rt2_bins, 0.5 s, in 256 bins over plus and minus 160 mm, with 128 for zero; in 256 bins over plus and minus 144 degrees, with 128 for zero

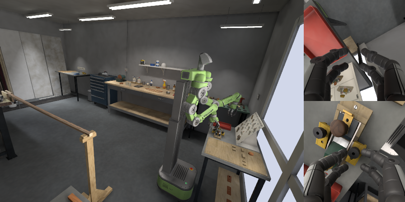R 282 106 52, 21 12 -97, -86 -45 -24, 27, tips 19 -21 147, 18 22 146, -18 21 146, -18 -22 146. L 441 476 135, 0 0 -100, 54 84 -1, 26, tips 18 21 146, 18 -21 147, -18 -21 147, -18 21 147. Base. Camera 278 -1432 766, -44 84 -32, 87 49 8

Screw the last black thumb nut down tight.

0 121 116 126 116 135 179 199 128 128 128 128 128 128 128 129 128 128 128 128 128 128 128 128 128 128 203 128 128 128 128 128 128 128 128 128 128 128 128 128 128 128
